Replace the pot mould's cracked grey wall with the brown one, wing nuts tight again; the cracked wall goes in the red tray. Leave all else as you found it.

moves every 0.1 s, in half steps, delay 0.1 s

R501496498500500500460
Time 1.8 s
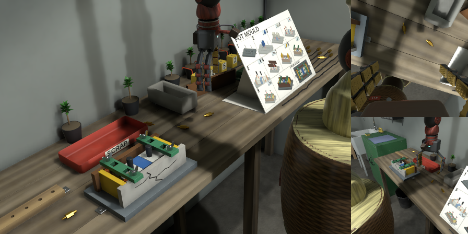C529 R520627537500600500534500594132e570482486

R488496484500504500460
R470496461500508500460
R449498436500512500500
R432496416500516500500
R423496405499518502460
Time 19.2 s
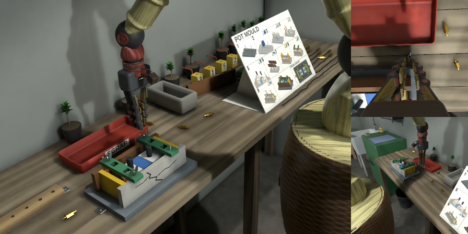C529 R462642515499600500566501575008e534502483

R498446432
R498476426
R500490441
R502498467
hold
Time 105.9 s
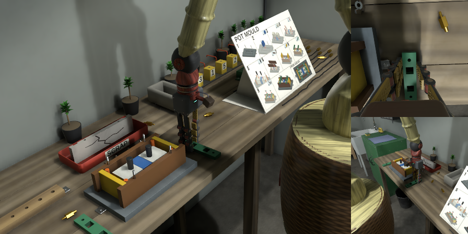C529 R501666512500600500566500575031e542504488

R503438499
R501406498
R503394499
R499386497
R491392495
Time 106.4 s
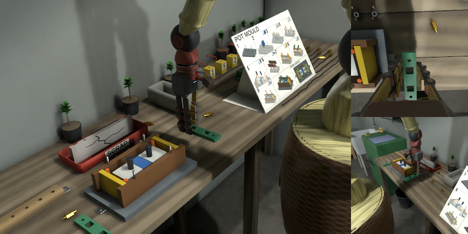C529 R501645512499600500566500575031e554491481

R465416477
R436446457
R415476442
R408492440
R410498438
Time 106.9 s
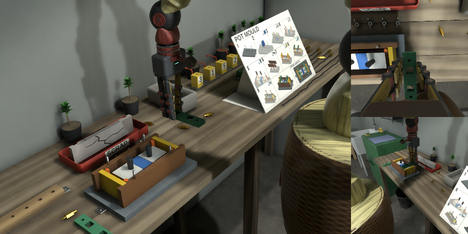C529 R482633500501600501566499575031e552488474

R417498443
R438506456499500504500
R462518473
R485520489
R496514499
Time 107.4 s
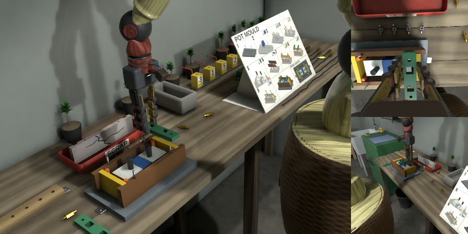C529 R470636491500600500566500575031e542493470

R502508501
R504504501
hold
hold
hold
hold
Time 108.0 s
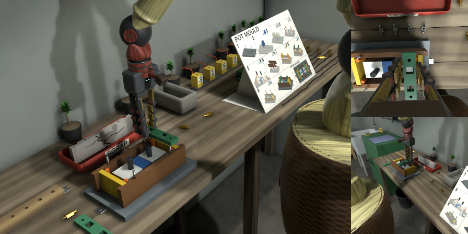C529 R470638491500600500566500575031e542494471

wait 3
R501506503
R499512502
R499514502
R499510502
R504510501
R504508501
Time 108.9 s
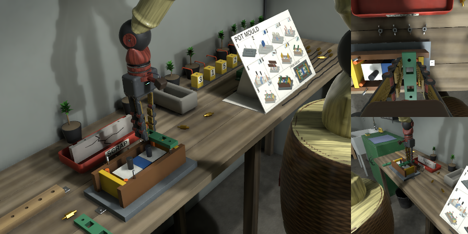C529 R470641492500600500566500575031e539496471

hold
hold
hold
R502506501
R502516501
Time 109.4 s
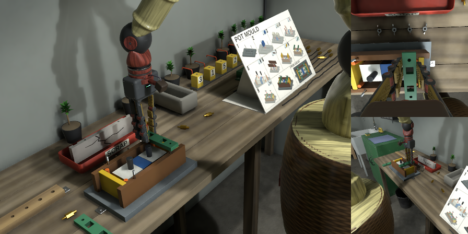C529 R470643492500600500566500575031e539496472

R504522501
R502518501500500500515
R504510501
hold
hold
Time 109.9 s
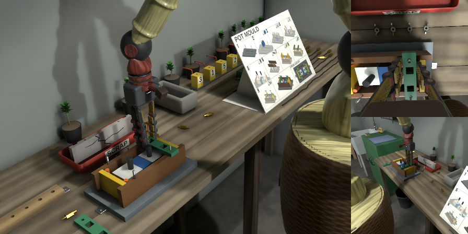C529 R470647492500600500566500575031e536499472

hold
R502498501
R502498501
hold
hold
hold
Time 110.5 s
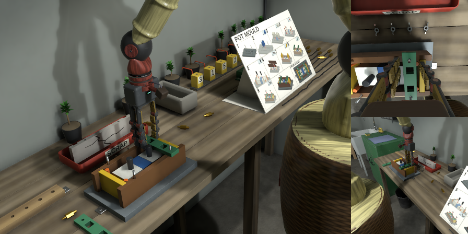C529 R470647492500600500566500575046e536499472

R502472501500500500504
R499450496
R486440472
R472452443
R457470417
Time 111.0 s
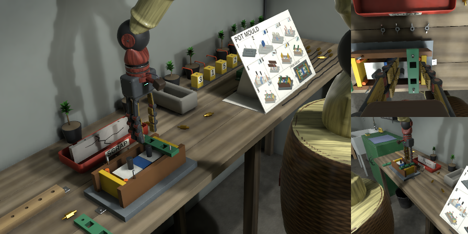C529 R467637486500600500566500575050e540495468

R450488407
R449498402
R447496402
R449496402
R451496403
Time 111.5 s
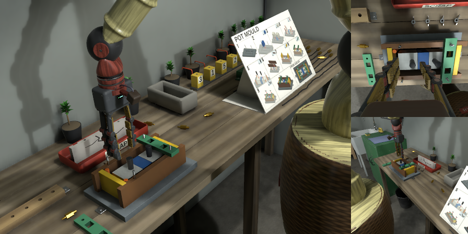C529 R452636461500600501566499575050e532498456

R451498403
R447496402
R449498402
R452504407
R462528427
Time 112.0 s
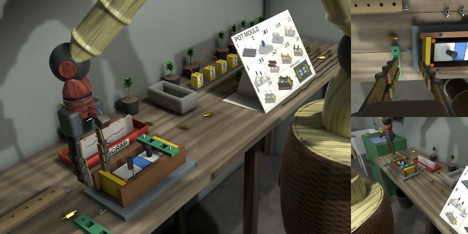C529 R437637433500600501566499575050e523506444

R476554450
R490562478
R499552496
R503528503
hold
